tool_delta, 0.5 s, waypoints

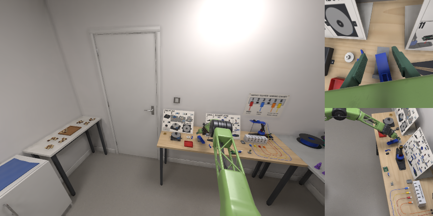R 465 892 1182, -9 76 64, 99 -1 15, 67. Base. Camera 970, 0 42 91, 100 0 0

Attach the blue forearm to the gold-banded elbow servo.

R492500511500501500479 B500500500
